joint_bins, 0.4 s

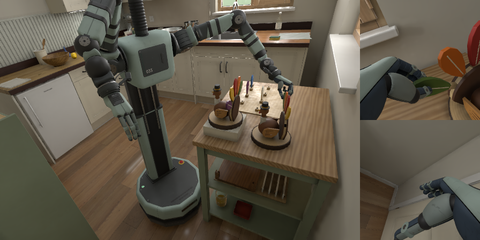R joints 156 -14 -41 128 -42 0 -11, 452 -294 355, 0 0 -100, 100 0 0, 81, tips 13 -10 103, 18 89 104, 3 90 105, -11 90 102. L joints 123 51 -20 83 -38 4 -7, 533 490 179, 34 -45 -82, -87 -49 -9, 3, tips 13 -30 104, 20 -47 105, 5 -45 105, -8 -36 47. Torso joints 812. Base. Camera 977 -443 699, -71 45 -55, 60 79 -11

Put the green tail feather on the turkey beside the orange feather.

128 128 128 128 128 128 128 255 128 128 128 128 128 128 128 128 128 128 128 128 123 126 133 128 130 132 129 0 128 128 128 128 128 128 128 128 128 128 128 128 128 128 128 128
